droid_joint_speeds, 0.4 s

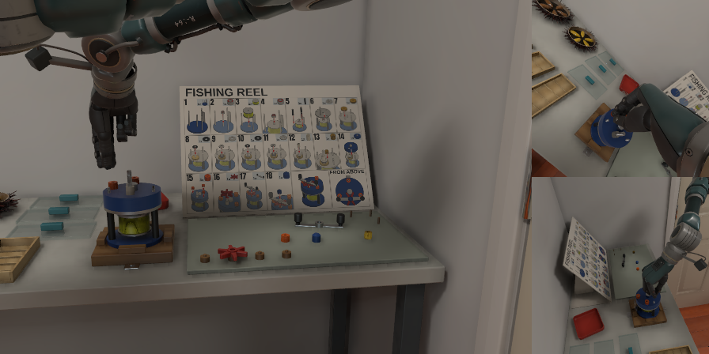R joints 109 65 -121 126 -125 52 -118, 487 -176 169, -1 0 -100, 97 23 0, 0, tips 16 43 125, 24 52 126, 7 51 125, -10 41 62, -21 40 56. Torso joints 770. Base. Camera -369 -321 361, 96 -14 -26, -14 -99 1

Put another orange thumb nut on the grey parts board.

[-0.11, -0.19, 0.09, 0.00, -0.22, 0.41, 0.73, 1.00, 0.000, -0.019, 0.003, 0.002, 0.017, 0.002, 0.000, 0.017, 0.001, 0.000, 0.000, 0.005, -0.001, 0.000, 0.006, 0.000, 0.000, 0.000, 0.000]
